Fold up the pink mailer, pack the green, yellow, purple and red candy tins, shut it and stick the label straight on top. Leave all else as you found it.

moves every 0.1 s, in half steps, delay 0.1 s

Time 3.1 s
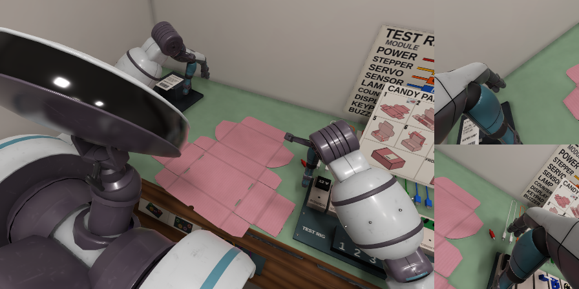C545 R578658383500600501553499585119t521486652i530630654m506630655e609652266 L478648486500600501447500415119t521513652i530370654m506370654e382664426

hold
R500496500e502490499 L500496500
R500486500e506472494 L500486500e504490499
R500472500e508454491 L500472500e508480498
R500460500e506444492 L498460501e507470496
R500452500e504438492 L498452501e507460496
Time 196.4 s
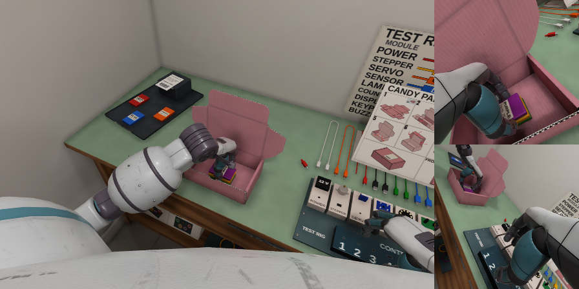C545 R595646313501598522480479596060t521518653i530598655m505598654e632617168 L508675394500600500454500411049t522477653i530407654m506407654e400658318

Lt499500500i501500500m500500501
Lt500501500i500499500m500499500
Li500499500m500499500
Lt500501500i500499500m500499500
Li500498500m500498500
Lt500506500i500495500m500495500
Li500495500m500495500
Lt500504500i500497500
hold
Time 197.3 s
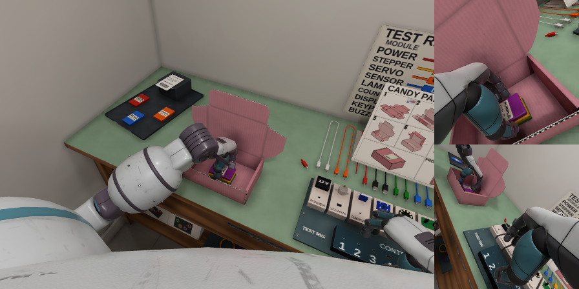C545 R595646313501598522480479596060t521518653i530598655m505598654e632617168 L508675394500600500454500411062t522483653i530401654m506401654e400658318

L500488500
L500468500
L500440502
L498416502t500498500
L485410510500494500500i500501500m500501500
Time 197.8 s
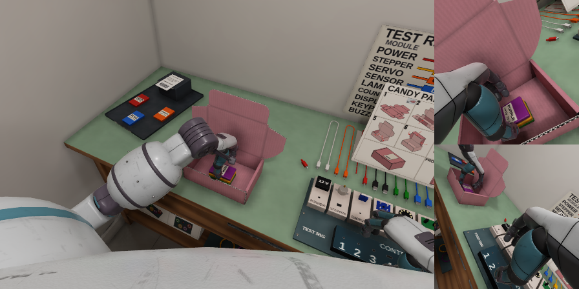C545 R595646313501598522480479596060t521518653i530598655m505598654e632617168 L508666394501600500454501411063t522484653i530401654m506401654e401656323

L463422524500486500500
L439448537498480500500
L420476549498474502500
L413496554500470502500
L413502556500470500500
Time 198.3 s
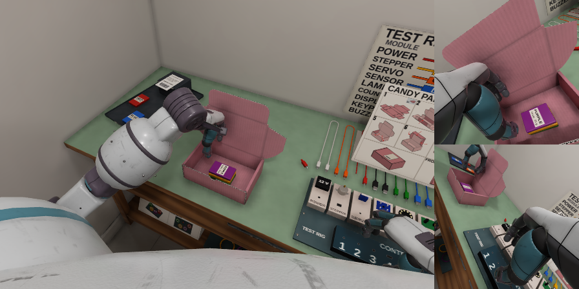C545 R595646313501598522480479596060t521518653i530598655m505598654e632617168 L493651403501600500470500405060t522482653i530402654m506401654e397652326

L415502557500470502500
L417502559502470502500
L420502565502470502500
L424502570502470502500
L431500577502470502500
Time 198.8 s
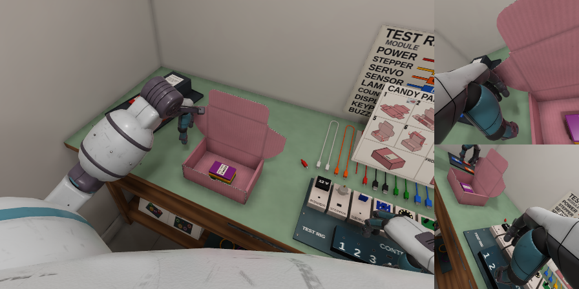C545 R595646313501598522480479596060t521518653i530598655m505598654e632617168 L471651420501600500498500400060t522482653i530402654m506401654e393650325

L434502581500470502500
L438502582500470502500e507480531
L442502584502472502500
L442500586504472502500
L442502586504472502500
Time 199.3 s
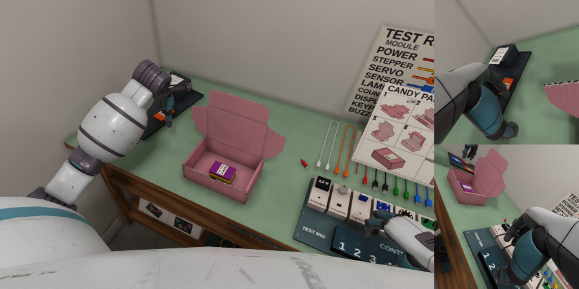C545 R595646313501598522480479596060t521518653i530598655m505598654e632617168 L453651442501600499525499403060t522482653i530402654m506401654e396645333

L444502586502472502500
L444502584502472502500
L442500584502470502500
L442502586502472502500
L444502586504472502500
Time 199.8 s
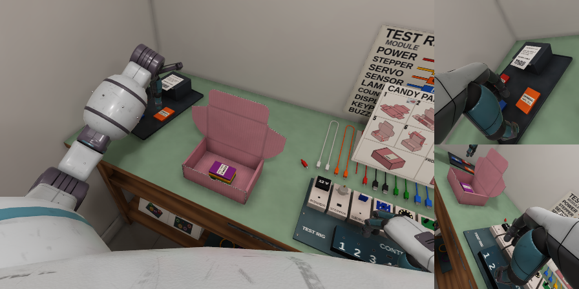C545 R595646313501598522480479596060t521518653i530598655m505598654e632617168 L437651465501600499551499414060t522482653i530402654m506401654e404637346

L444502586504472502500e531458550
L444500586504472502500
L442500586504472502500
L446510582504474502500
L449522579504476502500
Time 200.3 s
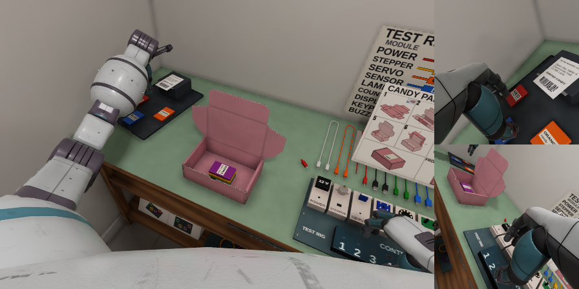C545 R595646313502598522480479596060t521518653i530598655m505598654e632617168 L421652488501600499571499430060t522482653i530402654m506401654e416623361

L456542565504482502500
L466562548504488502500
L476578535
L481580526504498502500
L488562515
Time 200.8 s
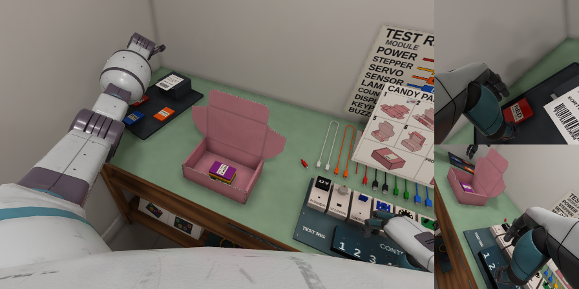C545 R595646313501598522480479596060t521518653i530598655m505598654e632617168 L410667502501600499580499440060t522482653i530402654m506401654e428611371

L497530508
hold
hold
hold
hold
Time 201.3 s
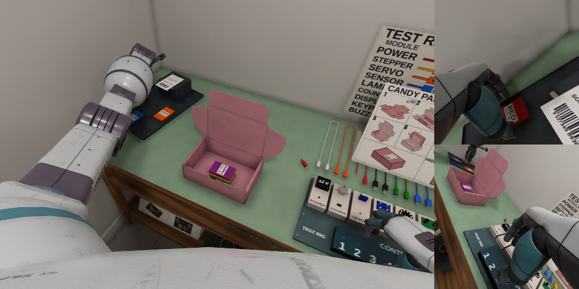C545 R595646313501598522480479596060t521518653i530598655m505598654e632617168 L409673504500600500580500440060t522482653i530402654m506401654e430611371

L498518500t500499500i500501500m500501500
L496532500500502500500t500497500i500502500
L500532498t500499500i500501500
L502522496t500497500i500502500m500501500
L502518496t499501500i499500500
